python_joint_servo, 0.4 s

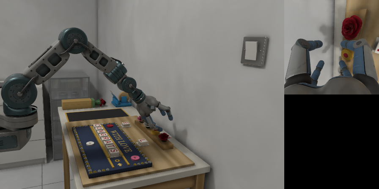R joints 51 -57 39 97 3 0 -132, 763 -81 105, 69 2 -72, -53 69 -49, 81, tips 0 -50 158, 50 0 157, 0 50 158, -50 0 158. Torso joints 561. Camera 271 -1071 484, 35 91 -22, 93 -36 3
arm.servo_j([0.889, -1.000, 0.684, 1.686, 0.055, 0.005, -2.296])
arm.gripper.move(0.081)
arm.move_thumb(0.000, -0.050, 0.158)
arm.move_index(0.050, 0.000, 0.157)
arm.move_middle(0.000, 0.050, 0.158)
arm.move_ring(-0.050, 0.000, 0.158)
torso.move(0.561)

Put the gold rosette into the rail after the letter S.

arm.servo_j([0.873, -1.013, 0.687, 1.697, 0.076, -0.009, -2.273])
arm.gripper.move(0.082)
arm.move_index(0.050, 0.000, 0.158)
arm.move_middle(0.000, 0.051, 0.158)
arm.move_ring(-0.051, 0.000, 0.158)
